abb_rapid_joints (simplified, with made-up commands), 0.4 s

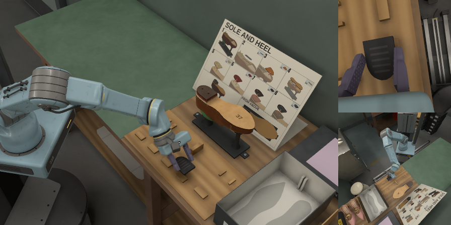R joints 34 46 48 106 98 -63 130, 656 -95 56, 51 -43 -75, -65 -76 0, 47. Torso joints 419. Base. Camera 752 -812 1073, -12 67 -73, 98 17 0
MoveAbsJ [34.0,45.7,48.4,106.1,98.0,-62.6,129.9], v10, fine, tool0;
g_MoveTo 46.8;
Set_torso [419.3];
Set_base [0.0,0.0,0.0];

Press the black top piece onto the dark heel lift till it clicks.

MoveAbsJ [25.5,41.7,50.8,99.4,112.9,-70.1,126.1], v300, fine, tool0;
g_MoveTo 41.3;
Set_base [0.1,-0.1,0.0];
